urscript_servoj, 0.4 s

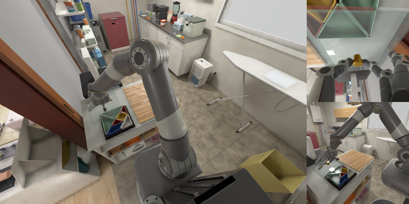R joints 3 36 40 108 -74 31 -19, 644 296 151, 46 17 -87, -9 99 14, 24, tips 0 -26 175, 30 96 176, 0 22 178, -30 98 175. Torso joints 792. Base. Camera 10 127 814, 57 -24 -79, -39 -92 0
servoj([0.0487, 0.6242, 0.6922, 1.8814, -1.2990, 0.5430, -0.3266])
rq_move(214)
set_thumb([0.000, -0.026, 0.175])
set_index([0.030, 0.096, 0.176])
set_middle([0.000, 0.022, 0.178])
set_ring([-0.030, 0.098, 0.175])
set_torso([0.792])
set_base([0.000, 0.000, 0.0000])

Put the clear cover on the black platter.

servoj([0.0730, 0.4179, 0.6639, 2.1779, -1.3532, 0.3886, -0.0879])
rq_move(239)
set_thumb([0.000, 0.000, 0.165])
set_index([0.030, 0.094, 0.176])
set_middle([0.000, -0.019, 0.157])
set_ring([-0.030, 0.097, 0.176])
